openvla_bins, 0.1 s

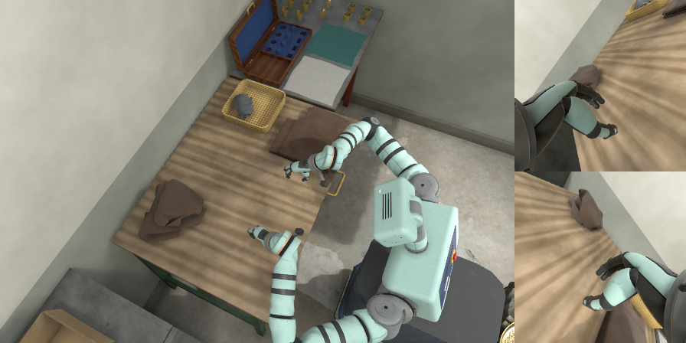R 147 23 1392, -3 48 88, -96 -26 10, 43, tips 12 11 104, 18 68 105, 3 67 105. L 16 235 1273, -1 45 89, 78 56 -28, 44, tips 13 -11 104, 18 -67 105, 3 -68 105. Base. Camera 2148, -5 -50 -86

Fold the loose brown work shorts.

128 128 128 128 128 128 138 128 128 128 128 128 128 128 128 128 128 128 128 128 128 128 138 128 128 128 128 128 128 128 128 128 145 142 128
